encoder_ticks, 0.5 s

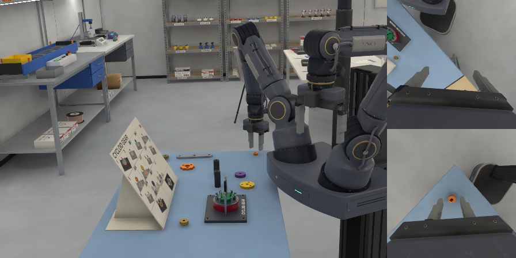R joints 63 21 -40 124 41 25 -158, 23 -506 39, 0 0 -100, -40 92 0, 42. L joints -21 -11 -22 96 -24 93 15, 311 350 383, 0 0 -100, -31 95 0, 110. Torso joints 583. Base. Camera 1034 1340 775, -35 -89 -29, -93 38 -5
2768,2284,1596,3456,2520,2334,249,42,1814,1921,1798,3145,1774,3109,2224,110,583,0,0,2048

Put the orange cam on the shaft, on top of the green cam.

2849,2314,1697,3457,2547,2280,233,42,1814,1921,1798,3144,1774,3110,2224,110,583,0,0,2048
